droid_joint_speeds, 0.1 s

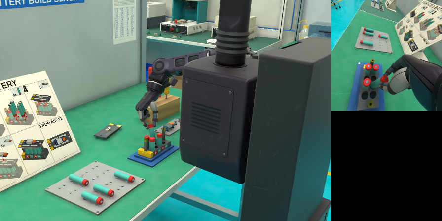R joints 88 59 -104 82 126 -65 -49, 467 -245 95, -32 1 -95, 39 91 -12, 6, tips 12 26 104, 14 52 105, 6 37 52, -8 36 47, -18 35 43. Torso joints 645. Base. Camera -317 674 605, 58 -74 -35, -78 -62 3

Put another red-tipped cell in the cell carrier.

[-0.03, 0.18, 0.04, 0.28, -0.11, 0.27, -0.05, 1.00, 0.000, 0.000, 0.000, 0.000, 0.000, 0.000, 0.000, 0.000, 0.000, 0.000, 0.000, 0.000, 0.000, 0.000, 0.000, 0.000, 0.000, 0.000, 0.00]
